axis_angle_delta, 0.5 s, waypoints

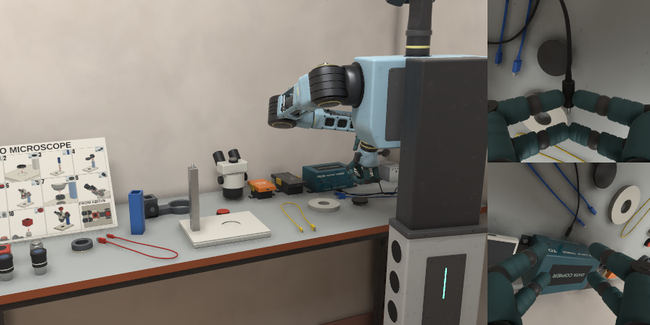R 563 -81 152, -11 50 -86, -59 66 46, 42, tips 19 -29 131, 19 29 131, -19 29 131, -19 -29 131. L 358 11 88, 20 9 -98, -94 -27 -22, 5, tips 19 10 108, 19 -11 108, -19 -6 107, -19 6 107. Base. Camera -1223 687 607, 95 -17 -25, -17 -98 -1

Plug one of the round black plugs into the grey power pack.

right position: -4.4 1.7 -0.7; rotation: 0.77 0.62 0.12 10.4; gripper: 4.2; thumb: 0.0 0.0 0.0; index: 0.0 0.0 0.0; middle: 0.0 0.0 0.0; ring: 0.0 0.0 0.0
left position: 9.5 0.9 2.3; rotation: 0.04 -0.46 -0.88 36.1; gripper: 0.0; thumb: 0.0 -0.2 -0.1; index: 0.0 0.5 -0.3; middle: 0.0 0.2 -0.2; ring: 0.0 -0.2 -0.2
